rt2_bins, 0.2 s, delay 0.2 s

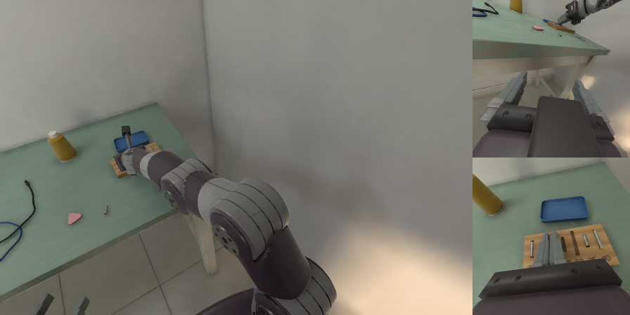R 733 -58 838, 82 5 -57, 6 -100 0, 5. L 393 227 757, 77 -63 -13, -61 -78 12, 94. Camera 10 -42 1477, 58 -37 -73, -54 -84 0

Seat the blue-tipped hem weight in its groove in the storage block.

0 127 128 128 128 128 128 255 128 128 128 128 128 128 0
